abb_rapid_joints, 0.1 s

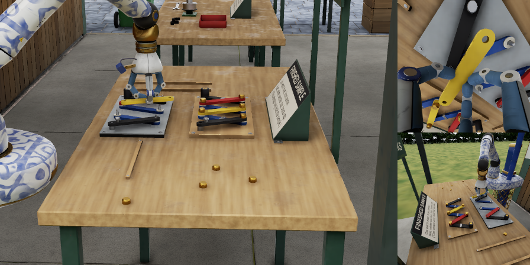R joints -32 43 26 84 -20 59 -42, 415 399 933, 0 0 -100, -24 97 0, 17, tips 0 -23 131, 9 11 129, -7 11 129. Torso joints 538. Base. Camera 637 -1426 1491, -4 94 -34, 100 4 0
MoveAbsJ [-31.6,42.5,25.8,83.5,-20.3,58.7,-41.6], vmax, fine, tool0;
g_MoveTo 17.4;
Set_thumb [0.0,-23.3,131.3];
Set_index [8.6,11.0,129.3];
Set_middle [-6.6,11.1,129.4];
Set_torso [537.6];
Set_base [0.0,0.0,0.0];

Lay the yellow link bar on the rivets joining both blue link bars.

MoveAbsJ [-35.7,45.4,26.9,79.5,-21.5,60.0,-42.3], vmax, fine, tool0;
g_MoveTo 2.8;
Set_thumb [0.0,-10.6,124.5];
Set_index [4.0,2.1,123.4];
Set_middle [-1.5,1.1,122.5];
Set_base [0.1,0.1,0.0];
